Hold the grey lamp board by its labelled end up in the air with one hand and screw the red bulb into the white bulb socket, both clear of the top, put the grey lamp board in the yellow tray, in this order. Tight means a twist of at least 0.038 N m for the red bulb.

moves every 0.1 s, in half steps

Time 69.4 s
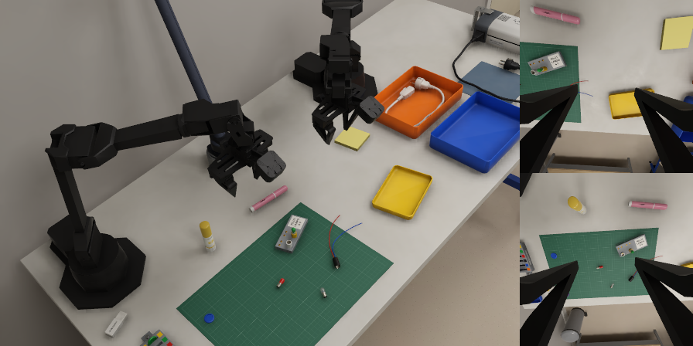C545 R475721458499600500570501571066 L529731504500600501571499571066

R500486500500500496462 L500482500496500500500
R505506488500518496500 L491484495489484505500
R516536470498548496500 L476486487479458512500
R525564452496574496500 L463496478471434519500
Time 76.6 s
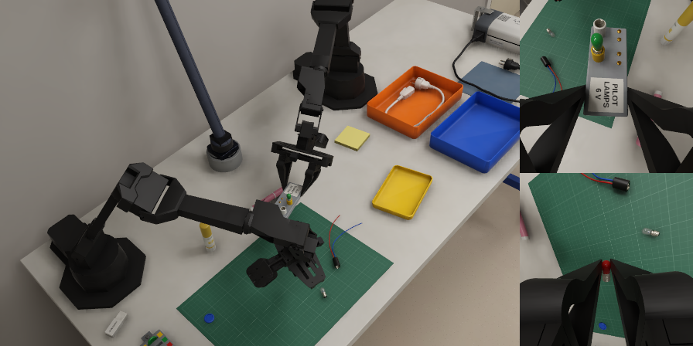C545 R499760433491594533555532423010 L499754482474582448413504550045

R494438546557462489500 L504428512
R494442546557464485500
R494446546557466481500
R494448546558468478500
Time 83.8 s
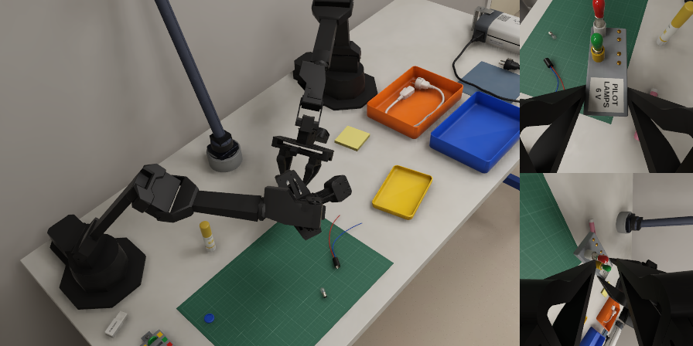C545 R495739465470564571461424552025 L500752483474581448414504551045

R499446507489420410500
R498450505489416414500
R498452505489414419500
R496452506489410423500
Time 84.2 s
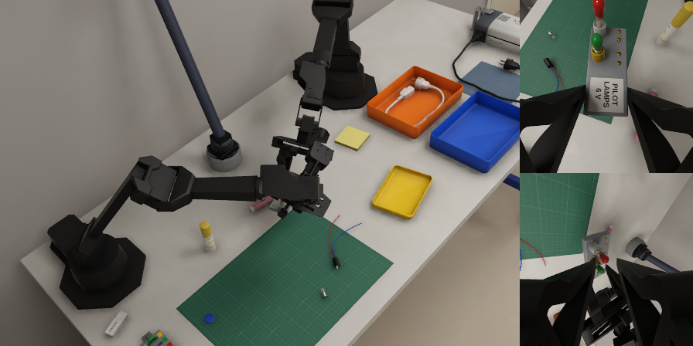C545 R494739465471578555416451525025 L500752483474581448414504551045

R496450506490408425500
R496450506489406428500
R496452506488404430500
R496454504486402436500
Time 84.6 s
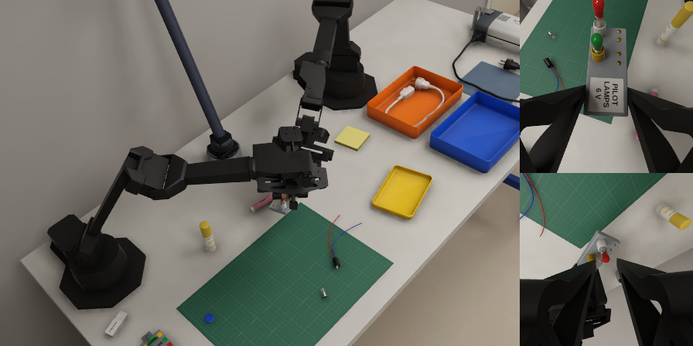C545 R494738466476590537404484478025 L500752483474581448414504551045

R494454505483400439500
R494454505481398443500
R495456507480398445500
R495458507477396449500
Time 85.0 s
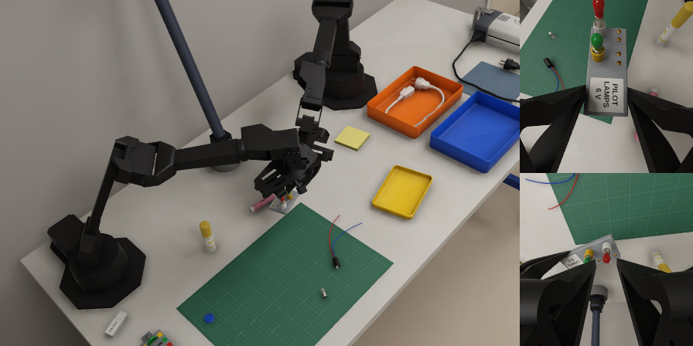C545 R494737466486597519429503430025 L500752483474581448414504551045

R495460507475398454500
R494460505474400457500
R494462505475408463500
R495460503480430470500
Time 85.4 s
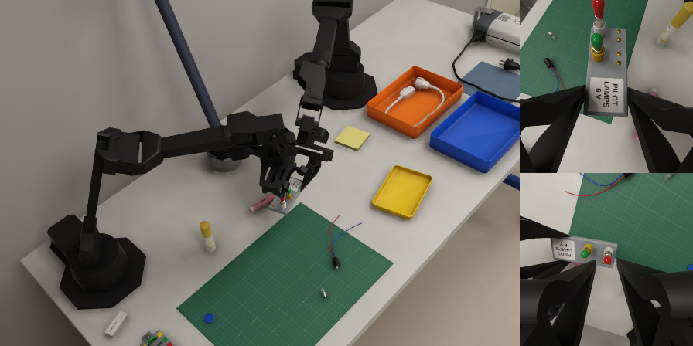C545 R494737467499600502478502403025 L500752483474581448414504551045

R495460503487456478500
hold
R496462500498490487500
hold
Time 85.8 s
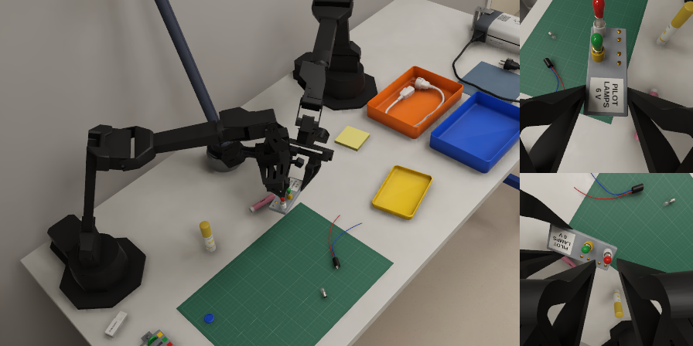C545 R494737467505600496496497400025 L500752483474581448414504551045

hold
R498482501500498491500
R500498500498498492500
R502506499
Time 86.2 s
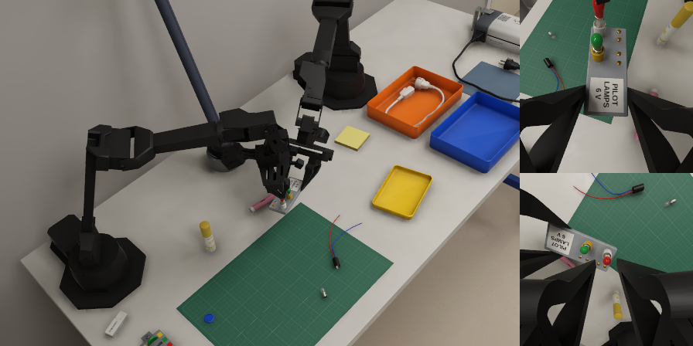C545 R494739467505600496497496400025 L500752483474581448414504551045

R502504499498498492500
R502498499
hold
hold
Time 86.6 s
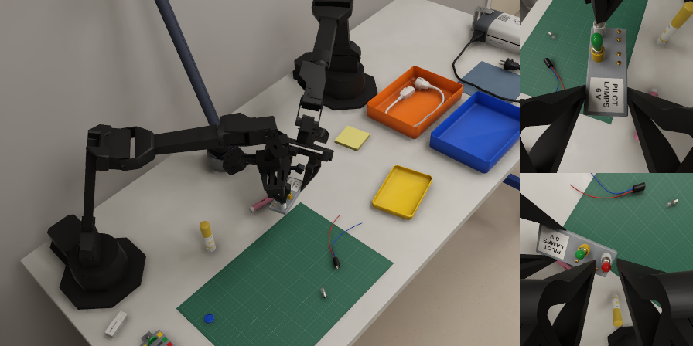C545 R494742467506600495498495400025 L500752483474581448414504551045

hold
hold
R501480502499498494476
hold
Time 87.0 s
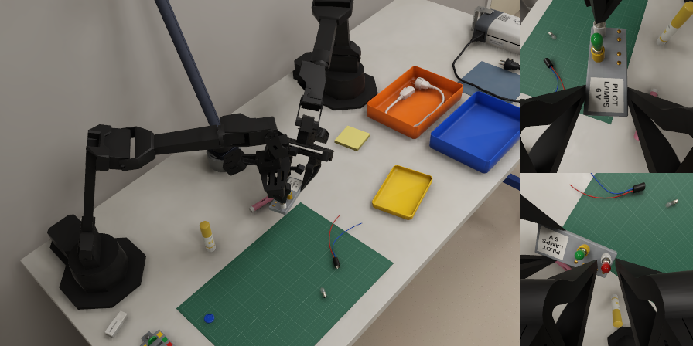C545 R494742467506600495498495400017 L500752483474581448414504551045

hold
hold
R500480500502506495500
R500480500505546491500
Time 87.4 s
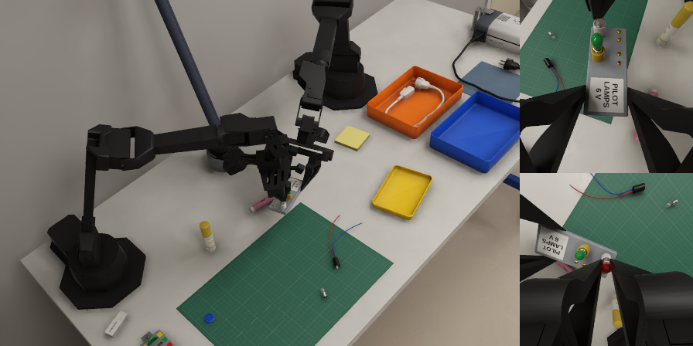C545 R494742467506600494497495400010 L500752483474581448414504551045

R500478500508592489500
R500478500512628488500
R500478500512642488500
R500478500512646488500
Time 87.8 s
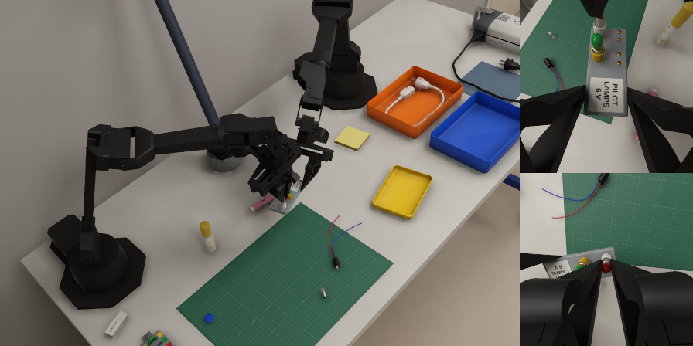C545 R494742467506600494434500425010 L500752483474581448414504551045

R500478500512646488500
R500476500512648488500
R500476500512648488500
R500476500512648488500
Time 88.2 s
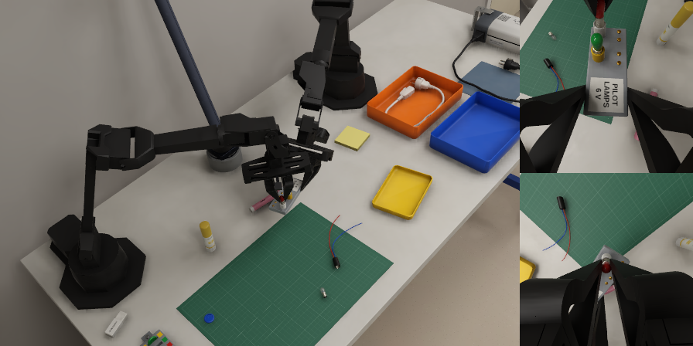C545 R494742467506600494400506498010 L500752483474581448414504551045

R502476499511648486500
R502476499511648486500 L498468496493498504500
R502476499511648486500
R502476499511648486500
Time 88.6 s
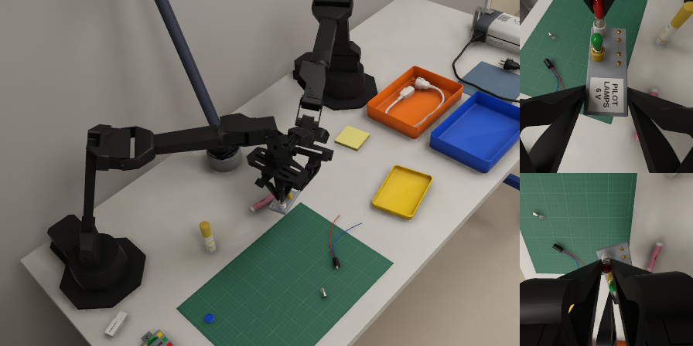C545 R494742467506600494432508573010 L500752483474581448414504551045

R502476499511648486500
R503476501511648486500
R503476501513648487500
R503478501513648487500
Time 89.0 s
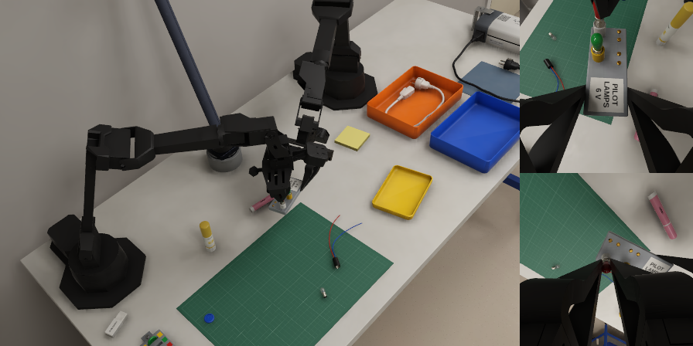C545 R494742467506600494508505600010 L500752483473581448414504551045

R503478501513648487500 L498470496
R503478501511648486500
R503478501511648486500
R501478502511648486500
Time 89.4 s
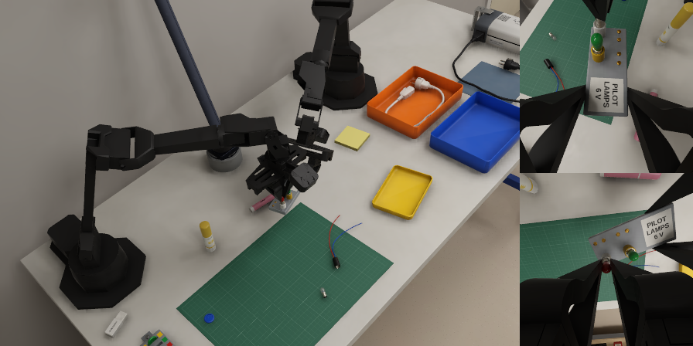C545 R494742467506600494580499560010 L499752483473581448414504551045

R501478502511646486500
R501478502511646486500
R501478502513646485500
R501478502513646485500
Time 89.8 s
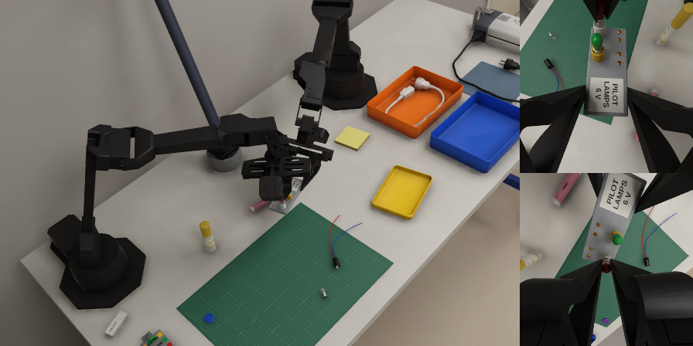C545 R494742467506600494598493482010 L500752483474581448414504550045

R501478502513648487500
R501476502513648487500
R501476502512640488500
R501476502508602489500
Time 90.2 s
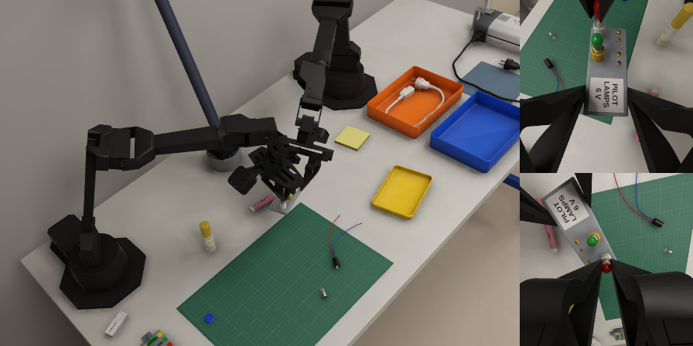C545 R494743467506600495554492416010 L500752483474581448414504550045

hold
R501476502503522492500
hold
hold
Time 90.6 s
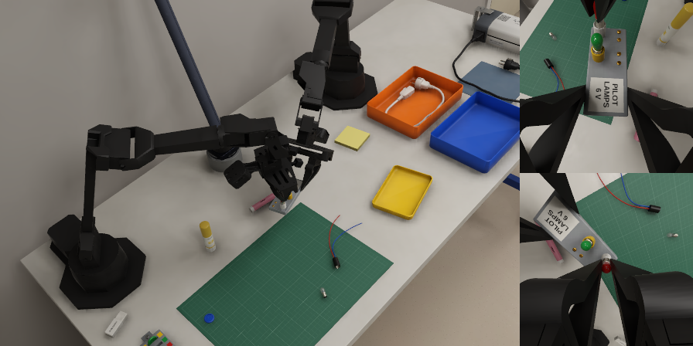C545 R494743467506600495540493409010 L500752483474581448414504550045

R501476502501500493513
hold
hold
hold
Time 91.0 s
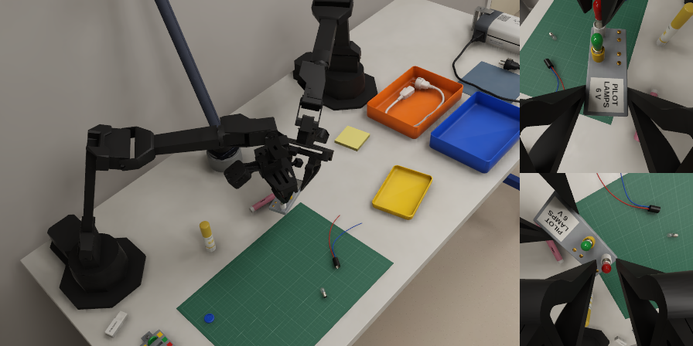C545 R494743467506600495540493409023 L500752483474581448414504550045

R501476502502492495500
R501476502498454496500
R501476502495408498500
R501476502491374500500
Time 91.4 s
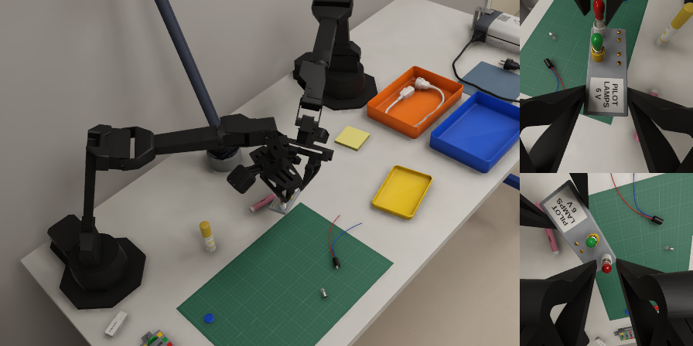C545 R494743467506600495565492424023 L500752483474581448414504550045

R501478502489358501500
R501478502489354501500
R501478502490352503500
R500478500490352503500
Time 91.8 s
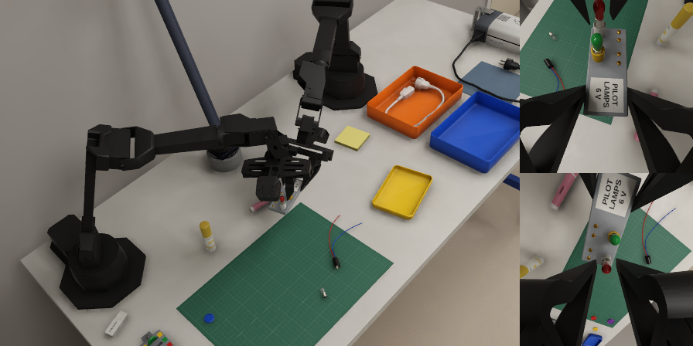C545 R494743467506600494600494496023 L500752483474581448414504550045

R500478500490352503500
R501478502490352503500
R501478502490352503500
R501478502490352503500
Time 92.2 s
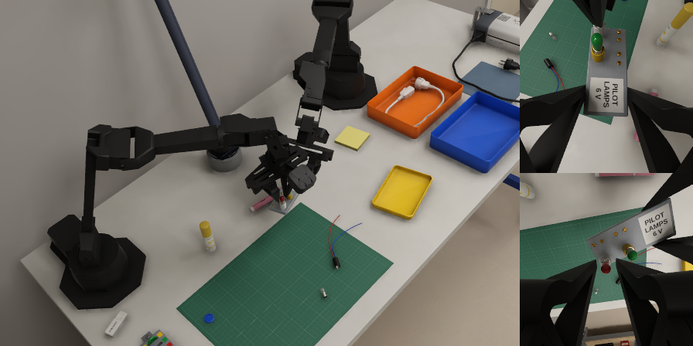C545 R494743467506600494570500571023 L500752483474581448414504550045

R501478502490352503500
R501478502490352503500
R501478502490352503500
R501478502490352503500
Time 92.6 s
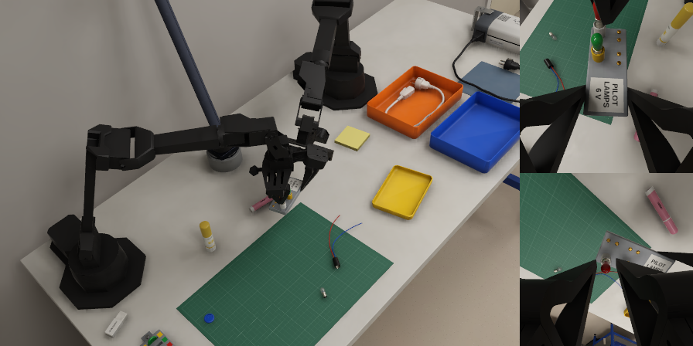C545 R494743467506600495494506600023 L500752483474581448414504550045

R501478502490354503500
R501480502490354503500
R501480502490352503500
R501480502490352503500
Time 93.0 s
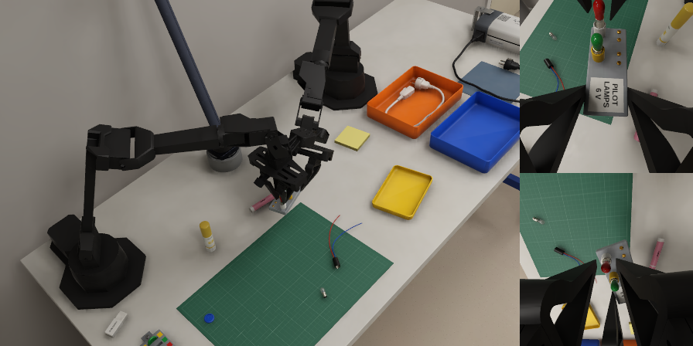C545 R494743467506600495422508563023 L500752483474581448414504550045

R501480502490352503500
R501480502490352503500
R501482502490352503500
R501482502490352503500
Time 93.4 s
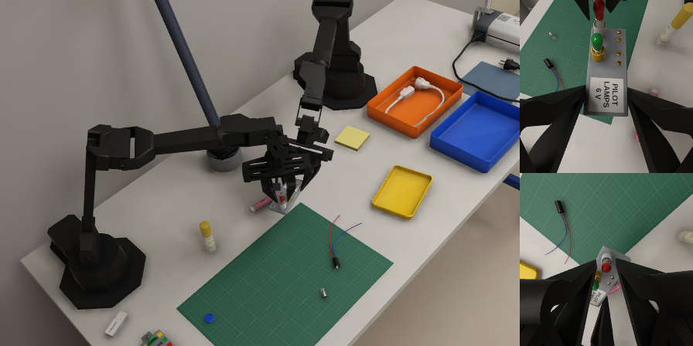C545 R494743467506600495401505484023 L500752483474581448414504550045

R501482502490352503500
R501482502490352503500
R501482502490352503500
R501480502490352503500
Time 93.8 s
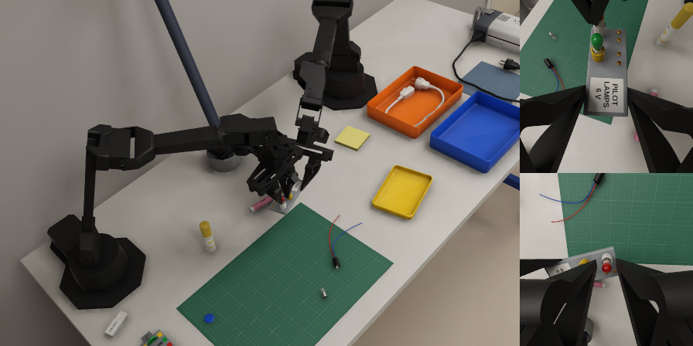C545 R494743467506600495445499416023 L500752483474581448414504550045

R501480502492360502500
R501480502493398499500
R501480502496442497500
hold
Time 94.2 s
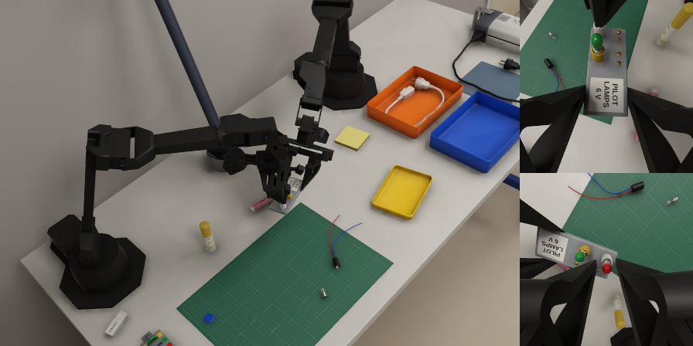C545 R494743467506600495496495400023 L500752483474581448414504550045

R501480502
R501480502502498495478
hold
hold
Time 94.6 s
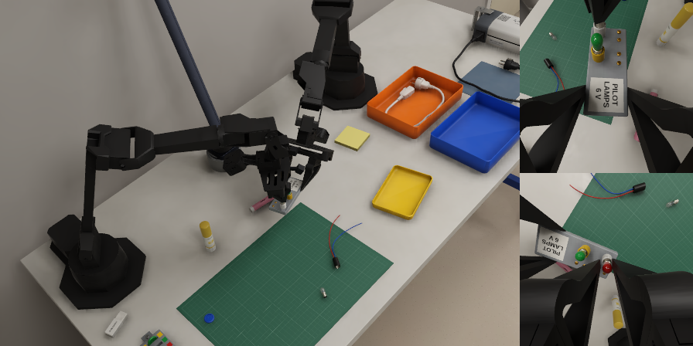C545 R494743467506600494497495400011 L500752483474581448414504550045

hold
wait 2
R502480504502506495500
R500480504505544491500
R500480504508590489500
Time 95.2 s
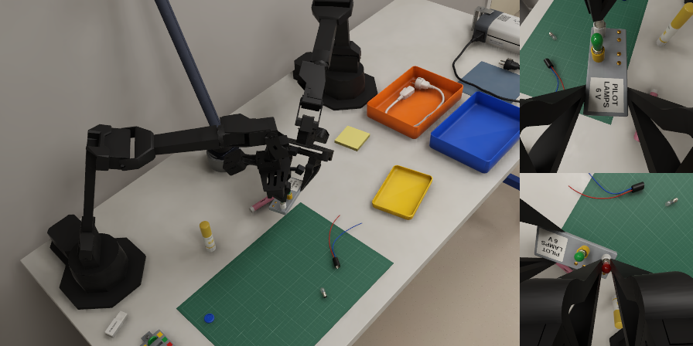C545 R494743467506600495492495400009 L500752483474581448414504550045

R500480504512626488500
R500480504512642488500
R500480504513646487500
R500480504513646487500
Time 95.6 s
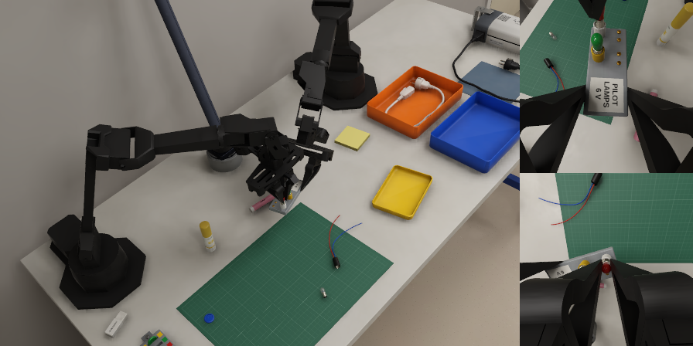C545 R494743467506600494426501432009 L500752483474581448414504550045

R502480504513646487500
R501480502513648487500
R502480504513648487500
R502480504513648487500
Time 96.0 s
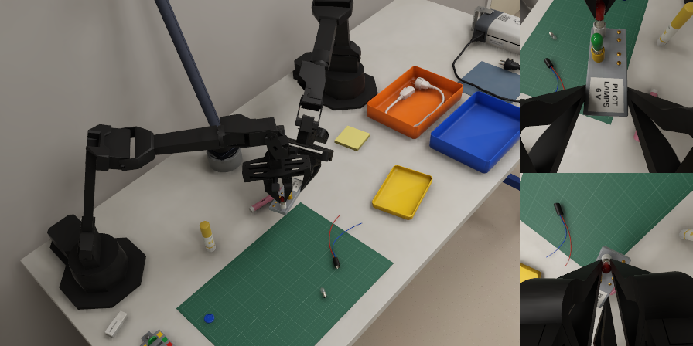C545 R494743467506600494401507509009 L500752483474581448414504550045

R502480504513648487500
R502480504513648487500
R500480504513648487500
R500478504513648487500
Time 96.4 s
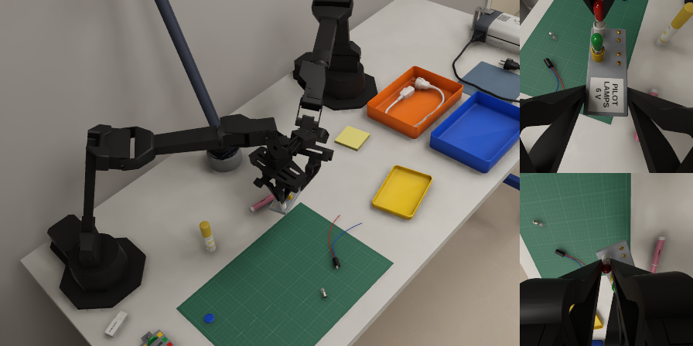C545 R494743467506600494440508580009 L500752483474581448414504550045

R500478504513648487500
R500478504513648487500
R500478504512646488500
R502478504512646488500
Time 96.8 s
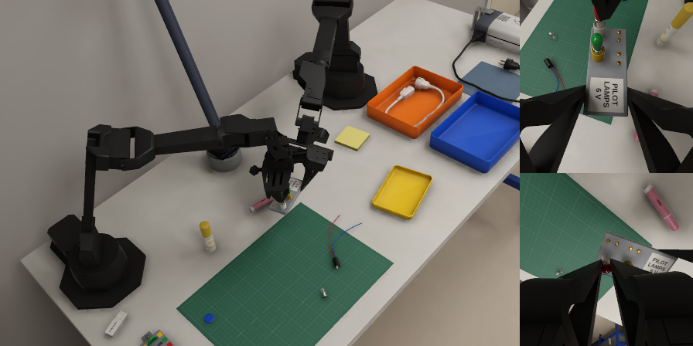C545 R494743467506600494519504598009 L500752483474581448414504550045

R500478504512646488500
R500478504513648487500
R502478504513648487500
R502480504513648487500
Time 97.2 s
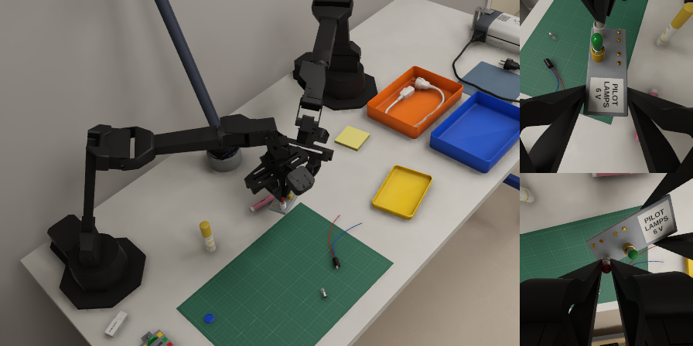C545 R494743467506600494586498552009 L500752483474581448414504550045

R502478504513646487500
R502478504513648487500
R502478504512648488500
R502478504512648488500
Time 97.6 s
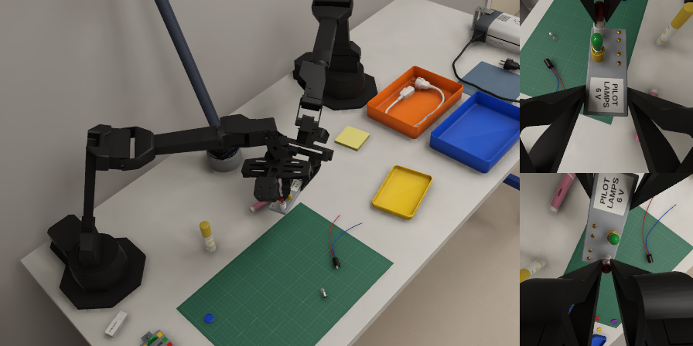C545 R494743467506600495595493471009 L500752483474581448414504551045

R502478504512646488500
R502478504512640488500
R502478504508600489500
R502478504505556491500
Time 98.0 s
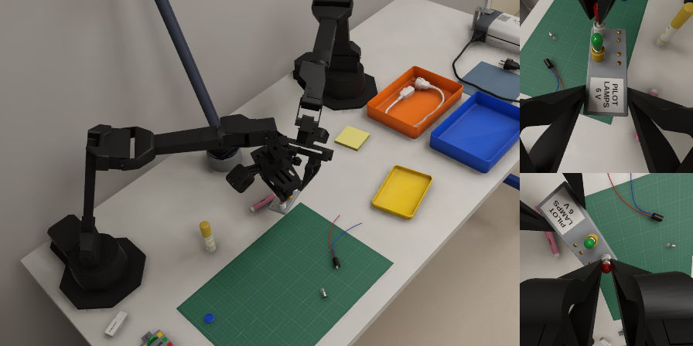C545 R494743467506600495548492413009 L499752483474581448414504551045

hold
hold
R502478504501502493513
hold
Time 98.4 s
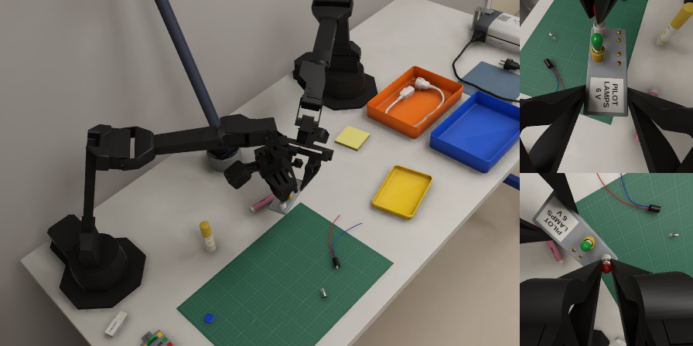C545 R494743467506600494540493409012 L499752483474581448414504551045

hold
R501478502
R501478502502492495500
R501478502498454496500
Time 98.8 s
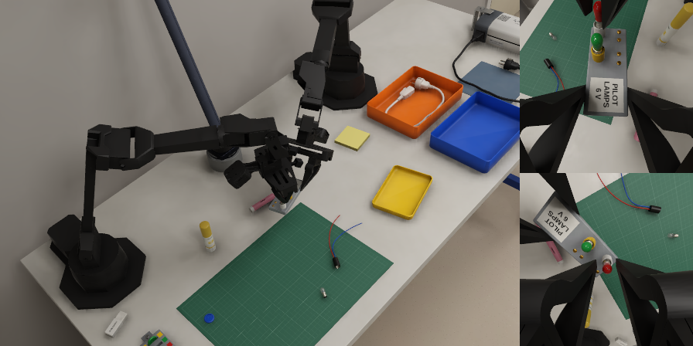C545 R494743467506600495541493409022 L499752483474581448414504551045

R501478502495408498500
R500478500491374500500
R500478500490358503500
R500478500490354503500
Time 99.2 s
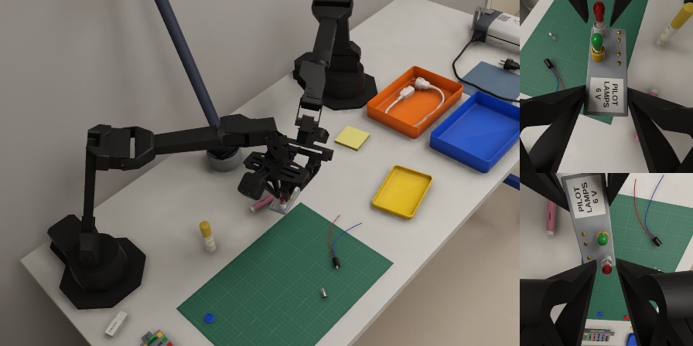C545 R494743467506600495589492455022 L499752483474581448414504550045

R500478500490352503500
R500478500490352503500
R500480500490352503500
R500480500490352503500
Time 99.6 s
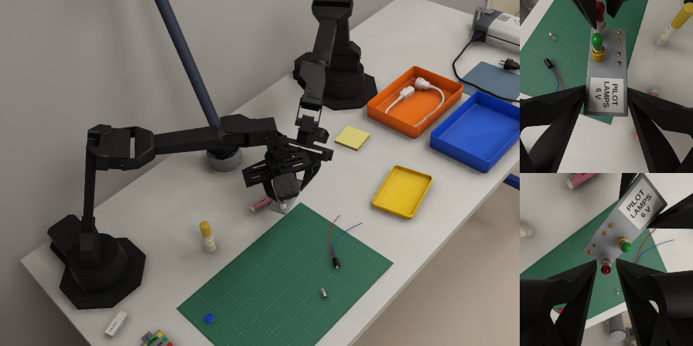C545 R494743467506600495593496537022 L499752483474581448414504550045

R500480500490352503500
R500480500490352503500
R500480500490354503500
R500480500490354503500
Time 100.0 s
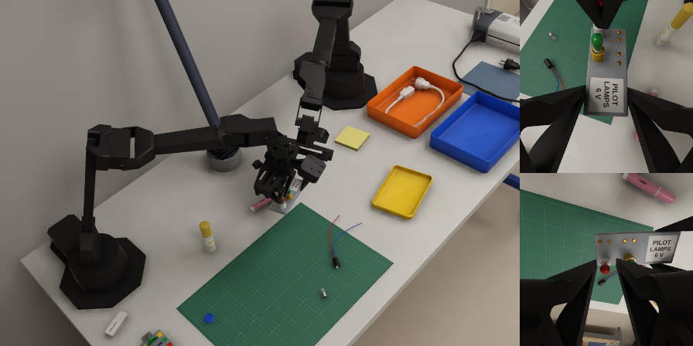C545 R494743467506600495535503593022 L500752483474581448414504550045

R500480500490354503500
R502480499490352503500
R502480499490352503500
R502480499490352503500
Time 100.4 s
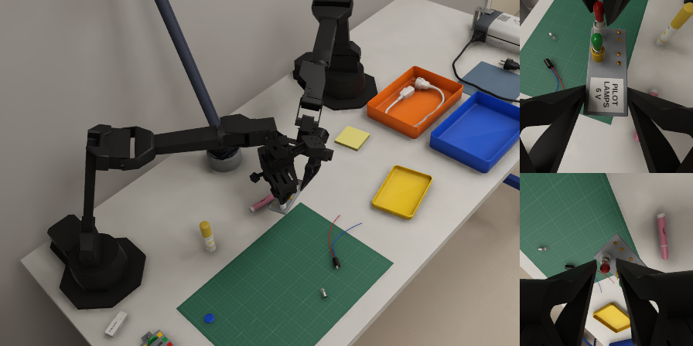C545 R494743467506600495454508589022 L500752483474581448414504550045

R502480499490352503500
R500480500490352503500
R500482500490352503500
R500482500490352503500
